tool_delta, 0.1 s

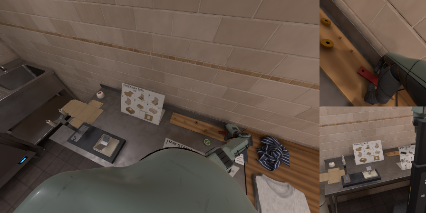R 584 898 382, 12 99 7, 16 -9 98, 25, tips 22 26 129, 22 87 131, 7 53 89, -13 49 80. Base. Head 24 53. Camera 913, 0 80 60, 100 0 0

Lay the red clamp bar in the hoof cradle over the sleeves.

R501499501500500500493t501505500i501495500m500500500r500500500 B500500500
